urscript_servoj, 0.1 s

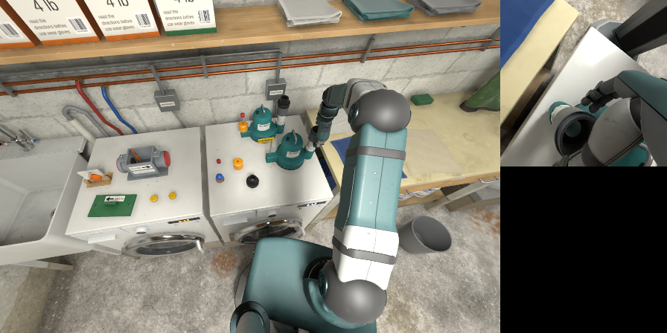R joints -5 51 77 52 170, 682 47 186, 58 16 -80, -77 -21 -60, 82, tips 15 -2 124, 21 96 125, 4 95 125. Torso joints 792. Base. Head 15 58. Camera 7 191 879, 51 14 -85, 26 -97 0
servoj([-0.0897, 0.8880, 1.3467, 0.9115, 2.9624])
rq_move(36)
set_thumb([0.015, -0.002, 0.124])
set_index([0.021, 0.096, 0.125])
set_middle([0.004, 0.095, 0.125])
set_torso([0.792])
set_base([0.000, 0.000, 0.0000])
set_head([0.2624, 1.0117])

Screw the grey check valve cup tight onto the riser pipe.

servoj([-0.0800, 0.8886, 1.3459, 0.9117, 2.8044])
set_middle([0.004, 0.096, 0.125])
set_base([0.000, 0.000, -0.0001])
set_head([0.2601, 1.0105])
